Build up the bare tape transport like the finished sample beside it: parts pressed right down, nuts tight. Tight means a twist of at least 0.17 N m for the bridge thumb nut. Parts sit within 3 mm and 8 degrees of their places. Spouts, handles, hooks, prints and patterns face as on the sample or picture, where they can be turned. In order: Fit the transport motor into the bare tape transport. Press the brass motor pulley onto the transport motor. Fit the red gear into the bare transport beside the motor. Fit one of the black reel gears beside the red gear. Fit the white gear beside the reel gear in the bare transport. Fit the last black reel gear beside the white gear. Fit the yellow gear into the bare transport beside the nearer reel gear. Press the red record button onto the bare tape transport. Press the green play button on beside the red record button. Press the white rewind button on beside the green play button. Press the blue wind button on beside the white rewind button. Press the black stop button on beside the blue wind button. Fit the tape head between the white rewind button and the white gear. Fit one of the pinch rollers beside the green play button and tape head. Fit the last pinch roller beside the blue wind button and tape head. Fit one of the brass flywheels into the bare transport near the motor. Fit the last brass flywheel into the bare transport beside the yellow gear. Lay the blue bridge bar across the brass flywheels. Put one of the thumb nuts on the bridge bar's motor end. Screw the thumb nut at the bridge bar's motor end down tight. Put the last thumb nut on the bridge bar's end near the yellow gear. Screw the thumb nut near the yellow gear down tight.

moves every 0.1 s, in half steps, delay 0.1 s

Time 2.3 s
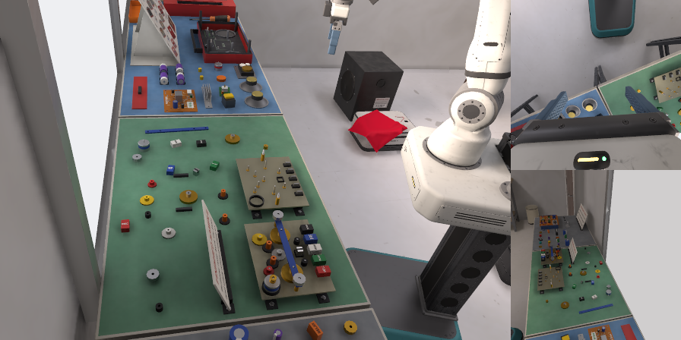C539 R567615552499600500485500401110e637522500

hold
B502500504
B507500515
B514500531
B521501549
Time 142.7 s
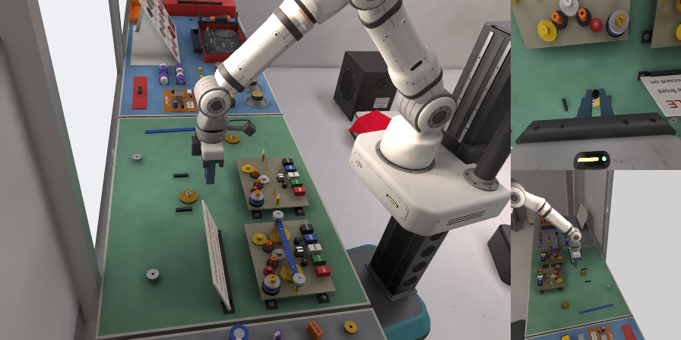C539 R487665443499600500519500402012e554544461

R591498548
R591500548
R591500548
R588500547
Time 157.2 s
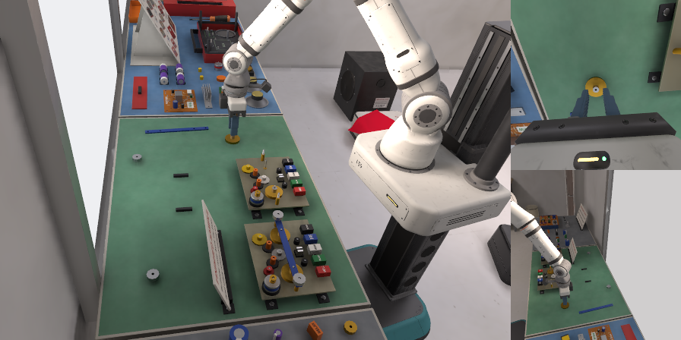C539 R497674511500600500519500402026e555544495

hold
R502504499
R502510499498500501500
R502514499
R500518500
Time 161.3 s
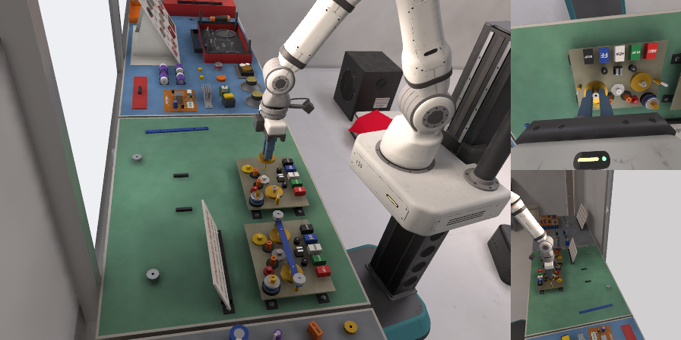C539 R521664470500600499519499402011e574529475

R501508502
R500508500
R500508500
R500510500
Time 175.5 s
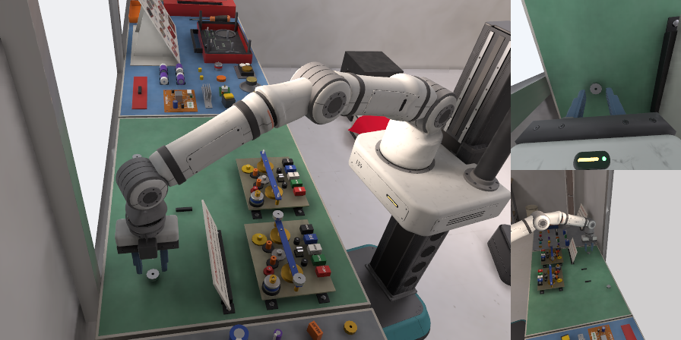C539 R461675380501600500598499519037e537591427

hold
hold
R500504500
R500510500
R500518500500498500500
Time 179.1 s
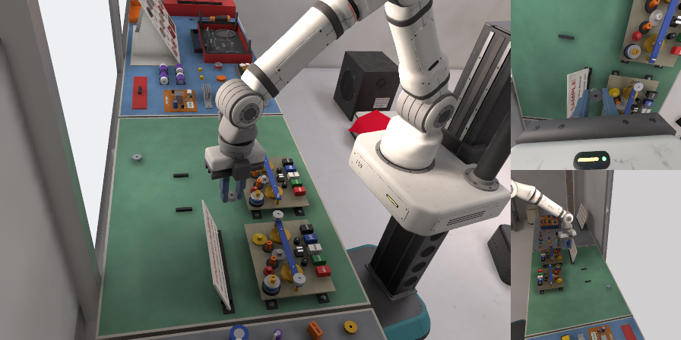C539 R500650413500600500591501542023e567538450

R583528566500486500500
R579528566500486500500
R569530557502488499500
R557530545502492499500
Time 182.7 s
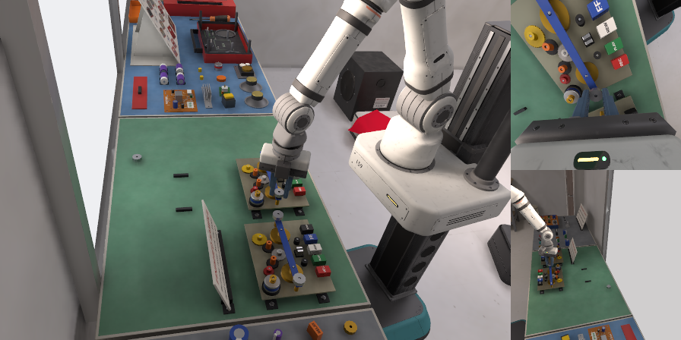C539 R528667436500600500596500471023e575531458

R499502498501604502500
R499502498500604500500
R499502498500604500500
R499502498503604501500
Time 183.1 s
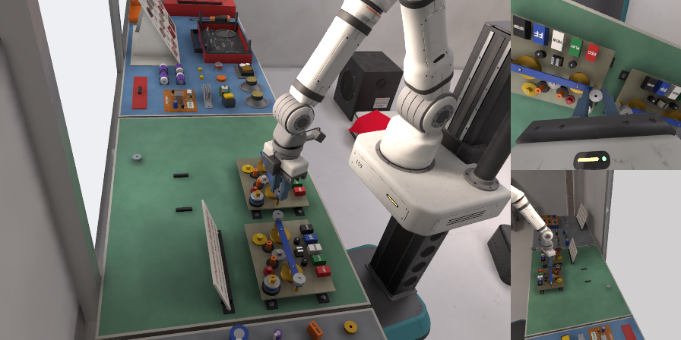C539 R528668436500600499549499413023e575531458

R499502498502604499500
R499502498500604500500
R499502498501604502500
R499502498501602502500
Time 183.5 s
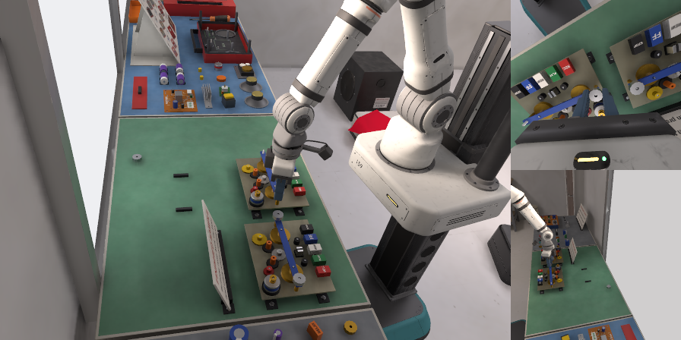C539 R528668436500600500474500403023e575531458

R499502498500602500500
R499502498500604500500
R499502498503604501500
R499502498502604499500
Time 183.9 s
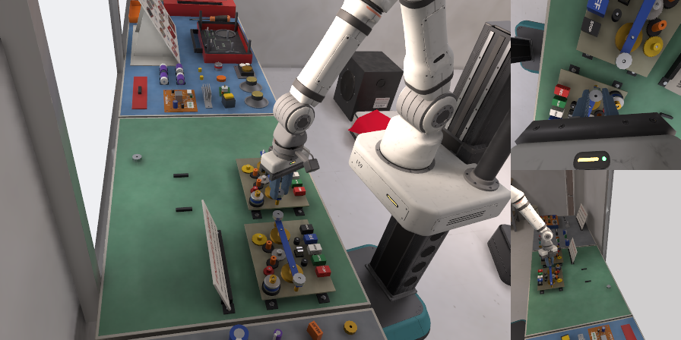C539 R528668436500600499414499448023e575531458

R497502499500604500500
R497502499500604500500
R497502499501604502500
R497502499501604502500
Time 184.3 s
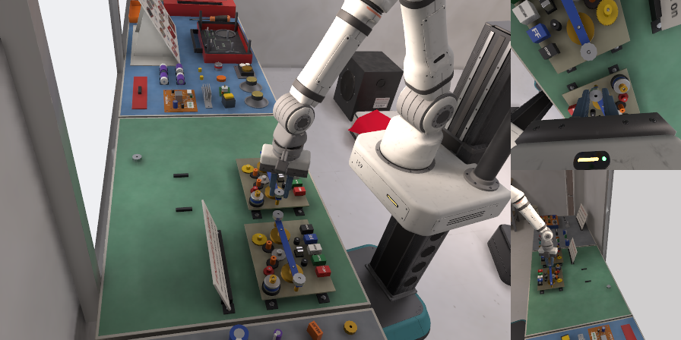C539 R528668436500600500403500523023e575531458

R497502499500596500500
R497502499500560500500
R497502499501524502500
hold
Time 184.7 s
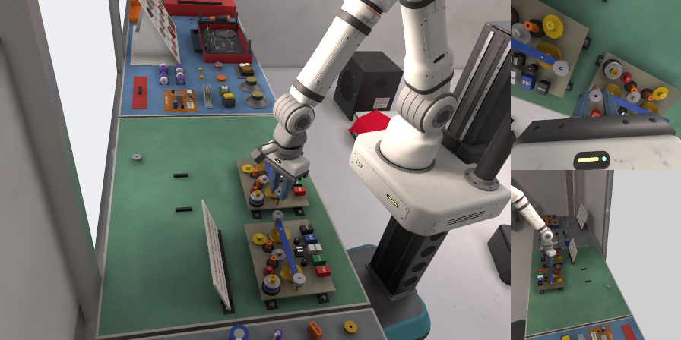C539 R528668436500600500435500576023e575531458

hold
R500500500500500500500
hold
hold
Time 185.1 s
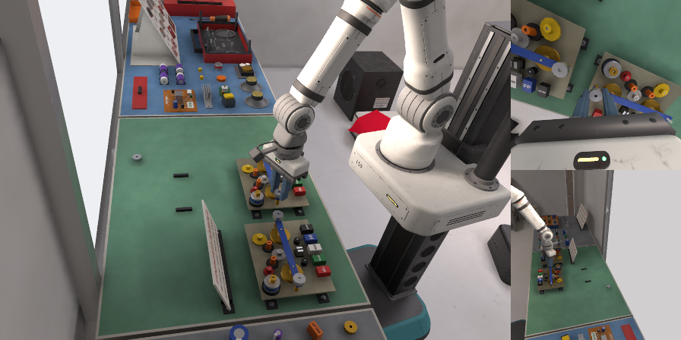C539 R528668436500600500437500578023e575531458

hold
R500500500500500500514
hold
hold
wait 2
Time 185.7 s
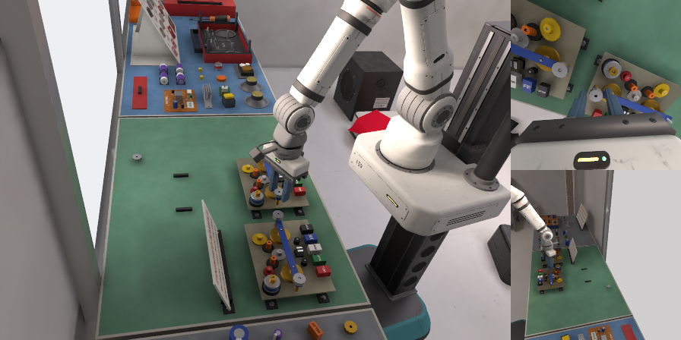C539 R528668436500600500437500578037e575531458

hold
R500500500500496500500
R500500500500462500500
R499500498500420500500
R499500498500398500500
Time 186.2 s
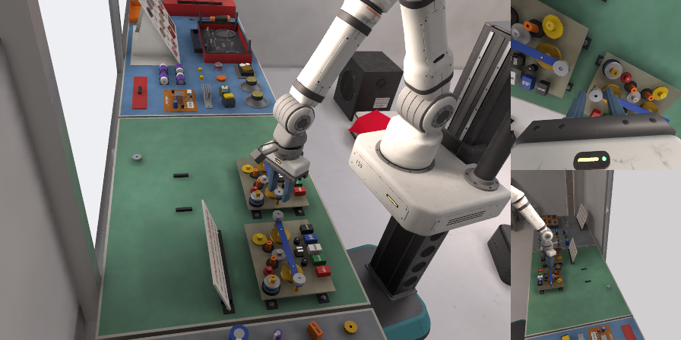C539 R528668436500600500428500570037e575531458

R500500500500392500500
R501500502500390500500
R500500500499390498500
R500500500499390498500
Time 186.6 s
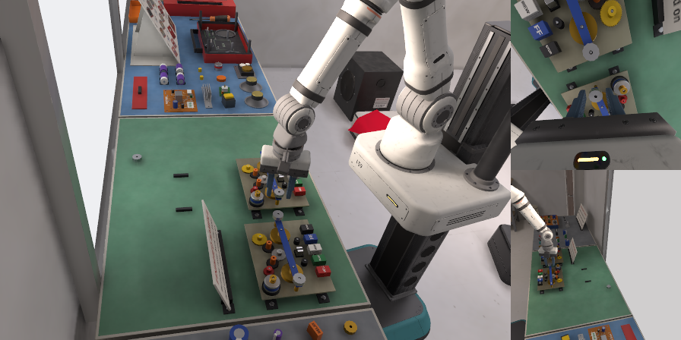C539 R528668436499600500400499498037e575531457

R500500500497390499500
R501500502498390501500
R501500502500392500500
R500500500500392500500
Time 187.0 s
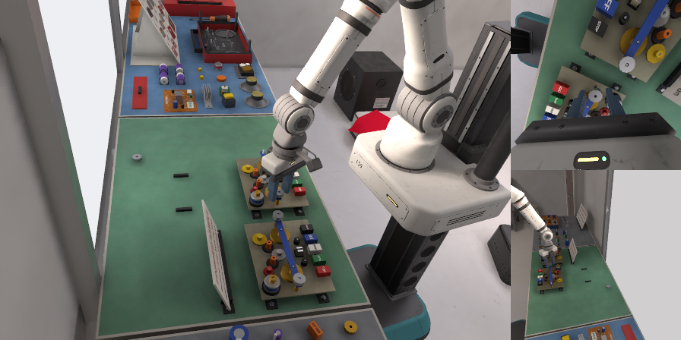C539 R528668436500600499434499425037e575531458

R499500498499390498500
R500498500499390498500
R500498500500390500500
R501500502500390500500
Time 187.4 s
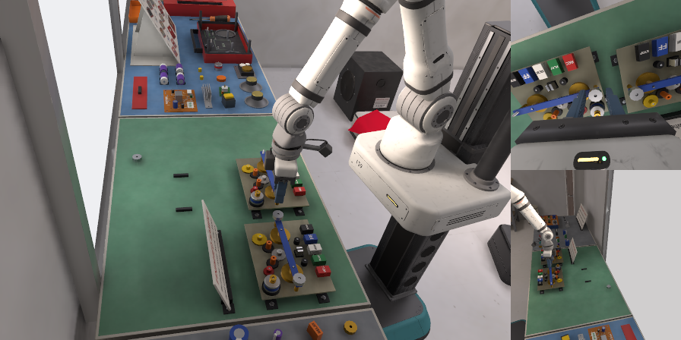C539 R528668435500600500499500400037e574531457

R503500501499390498500
R500500500499392498500
R500500500498392501500
R500500500498390501500
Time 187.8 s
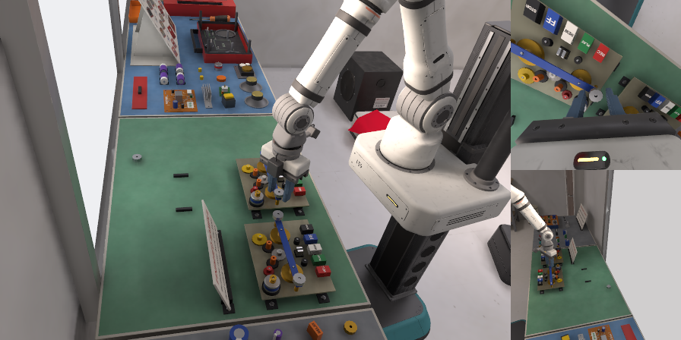C539 R528668436501600500579500439037e574532457

R501500502500390500500
R500500500500390500500
R502500499499390498500
R500500500499392498500
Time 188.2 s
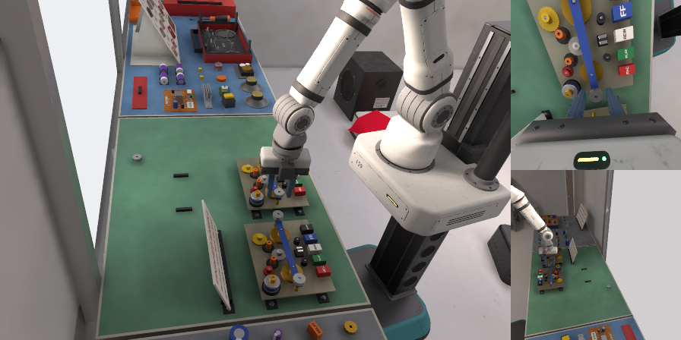C539 R528668436500600500598500517037e575531457

R500500500500392500500
R500500500498390501500
R500498500498390501500
R501498502500390500500
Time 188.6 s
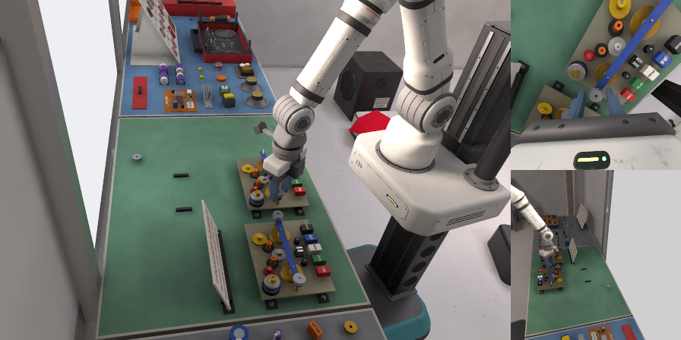C539 R528668436500600500554500584037e574532457

R500500500500394500500
R500500500499428498500
R500500500500470500500
R500500500500494500500
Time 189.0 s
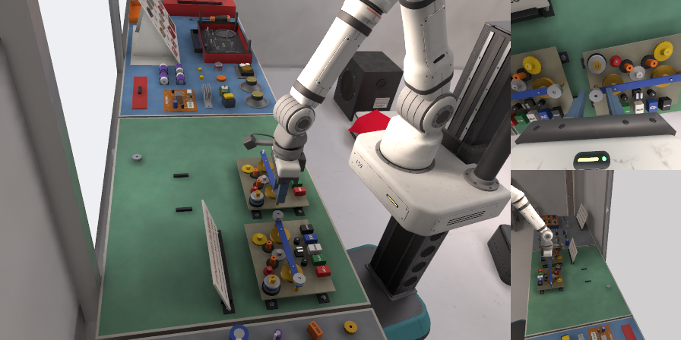C539 R528668436500600500486500599037e575531457

R500500500500500500463
hold
hold
hold
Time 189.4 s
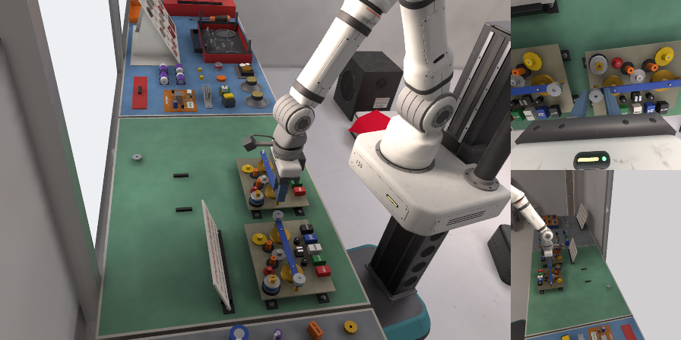C539 R528668436500600500483500599025e575531457

R500498500500504500500
R500498500500538500500
R500498500500580500500
R500498500500604500500
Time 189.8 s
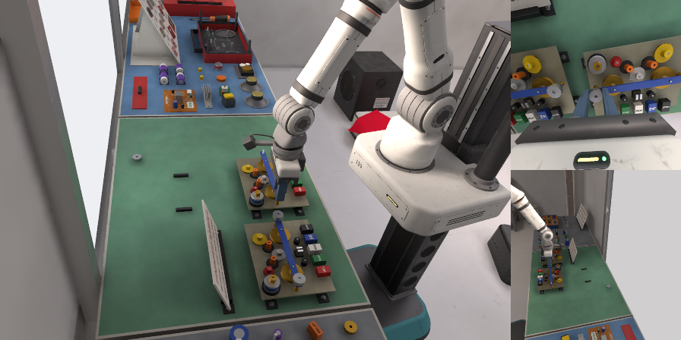C539 R528668436500600500495500600023e575532457

R500498500501610502500
R500498500503610501500
R500498500502608499500
R500498500500608500500
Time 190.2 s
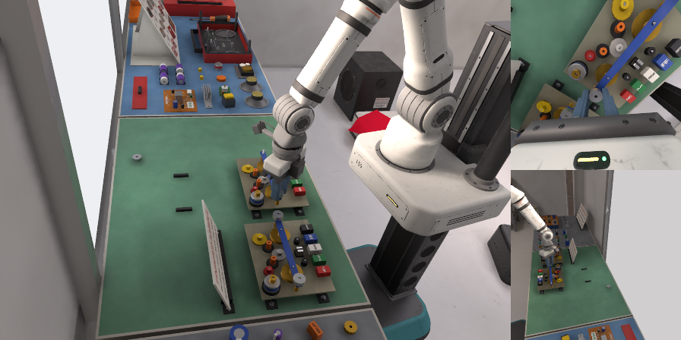C539 R528668436500600500568500573023e574532457

R500498500502610499500
R500498500502610499500
R500498500503610501500
R500498500502610499500
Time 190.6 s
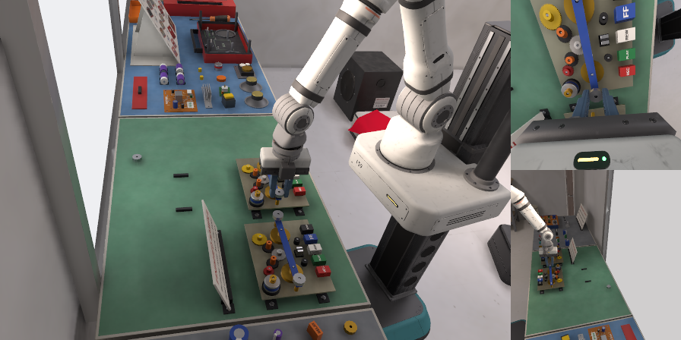C539 R528668436500600500600500500023e574532458

R500498500500610500500
R500498500501610502500
R500498500502608499500
R500498500502608499500
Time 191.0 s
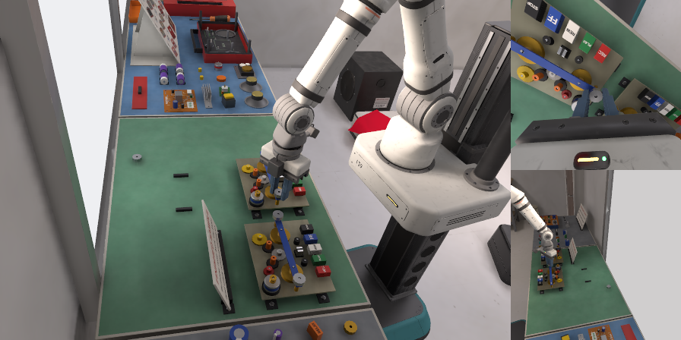C539 R528668436500600500568500427023e574531458

R500498500503610501500
R500498500501610502500
R500498500501610502500
R500498500503610501500
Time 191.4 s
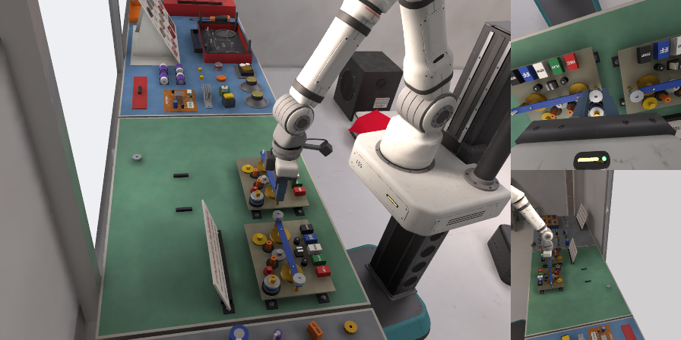C539 R528668436500600499493499400023e574531458

R500498500503610501500
R500498500502608499500
R500500500502608499500
R500500500502610499500
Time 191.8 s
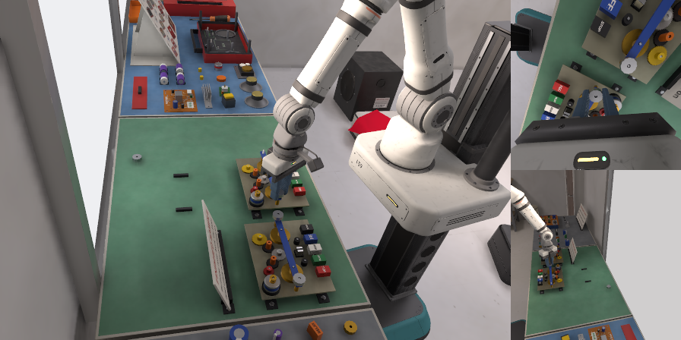C539 R528668436500600499422499437023e575531457

R500498500502610499500
R500498500502610499500
R500500500503610501500
R500498500503610501500
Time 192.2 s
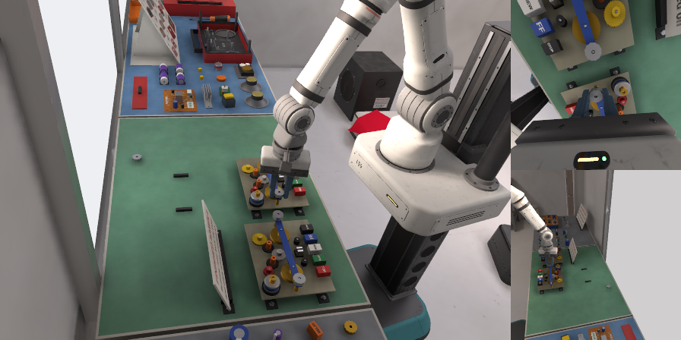C539 R528668436500600500401500515023e574531457

R500498500501606502500
R500498500500572500500
R500498500500530500500
hold
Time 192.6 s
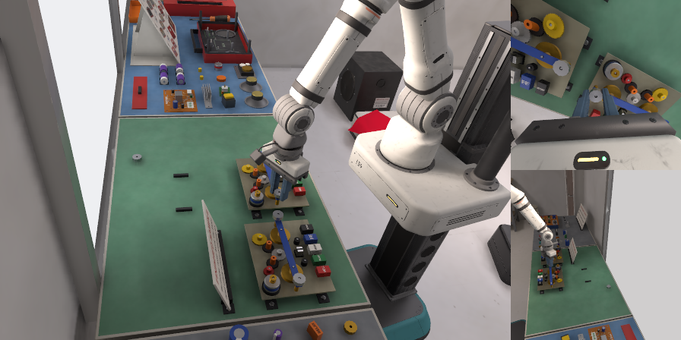C539 R528668436500600500435500576023e574532457

hold
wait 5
R500496500500500500514
hold
hold
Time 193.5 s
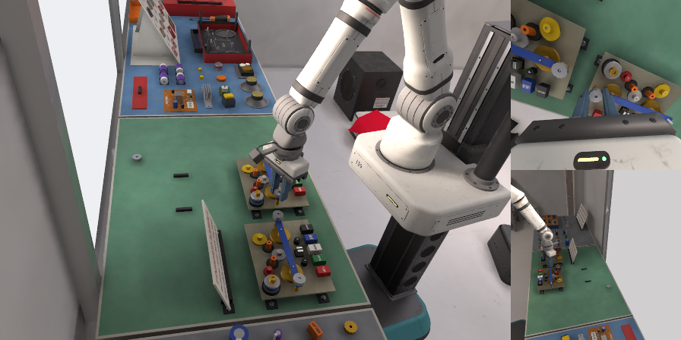C539 R528668436500600500437500578023e574532457

hold
hold
hold
R503500501500482500500
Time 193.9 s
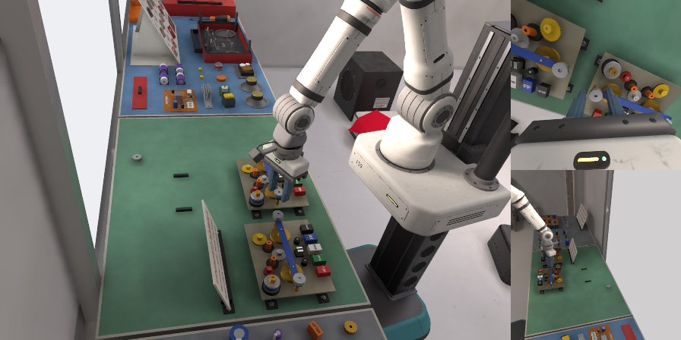C539 R528668436500600500437500578037e575531457

R503500501500440500500
R500500500500406500500
R500500500500394500500
R500500500500392500500
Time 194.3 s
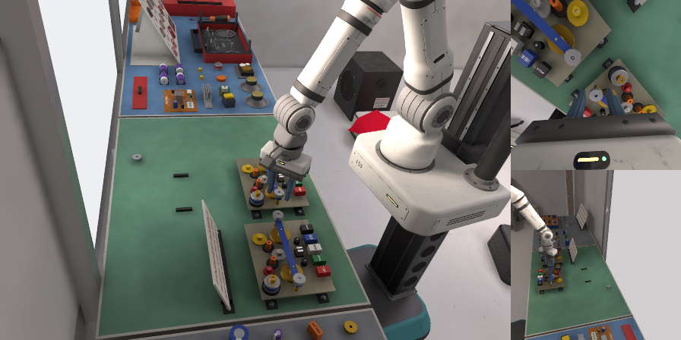C539 R528668436500600500407500538037e575531457

R500500500499390498500
R500500500499390498500
R500500500497390499500
R500498500497390499500
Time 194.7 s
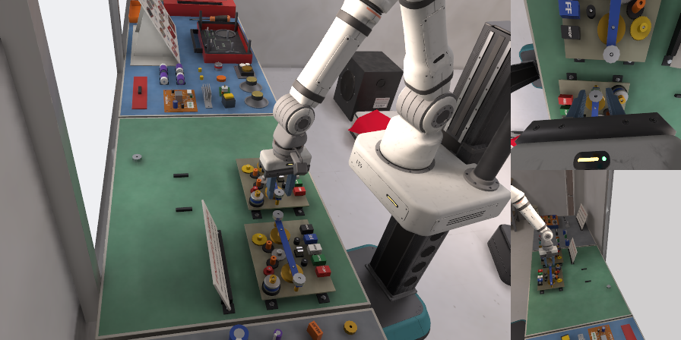C539 R528668436500600500409500458037e575531457

R500498500500392500500
R500500500500392500500
R500500500499390498500
R500500500499390498500
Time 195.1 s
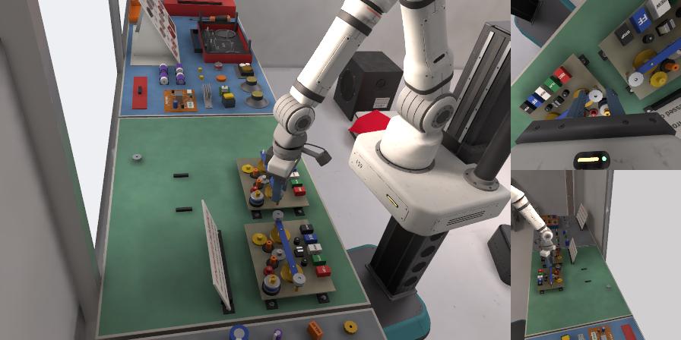C539 R528668436500600500469500405037e575531457

R500500500498390501500
R500500500498390501500
R501500502500390500500
R500500500500390500500
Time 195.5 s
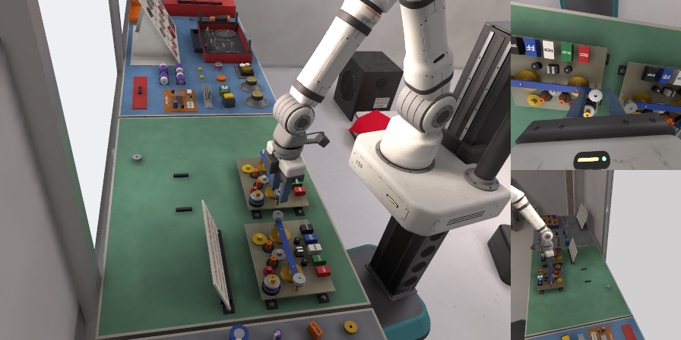C539 R528668436500600499549500413037e575531458

R502500499499392498500
R500498500499392498500
R500498500500390500500
R500500500500390500500
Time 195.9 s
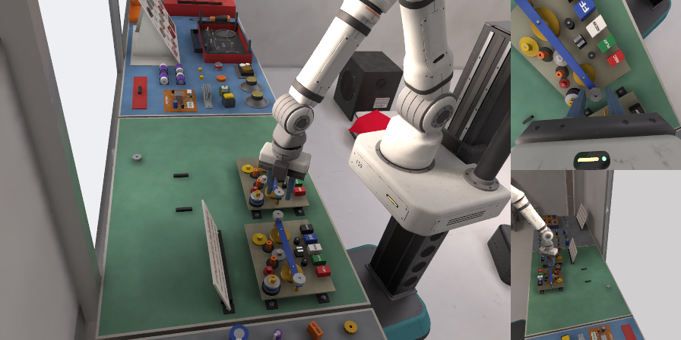C539 R528668436501600500597499476037e574531457

R501500502500390500500
R501500502497390499500
R500500500497392499500
R500500500500392500500
